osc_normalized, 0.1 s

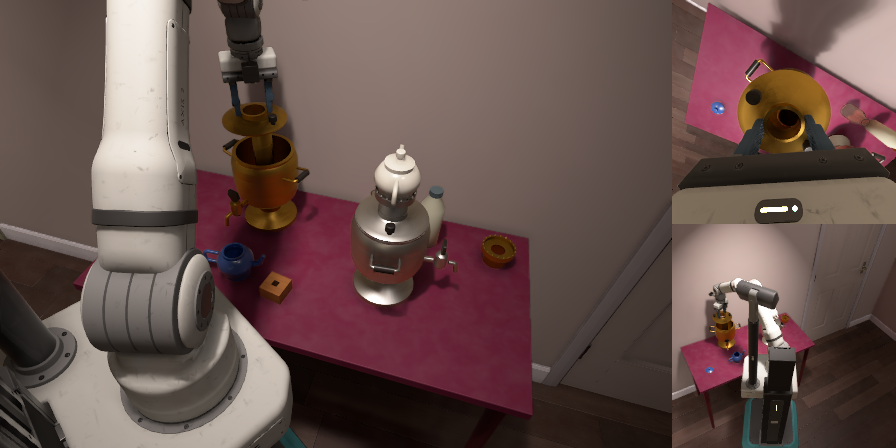R 468 408 314, 0 1 -100, 89 -46 -1, 58. Base. Camera 8 -346 785, 50 53 -69, 73 -68 1

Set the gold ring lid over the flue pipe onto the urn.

[0.010, -0.018, -0.014, 0.001, 0.000, 0.007, 0.12, 0.000, 0.000, 0.000]
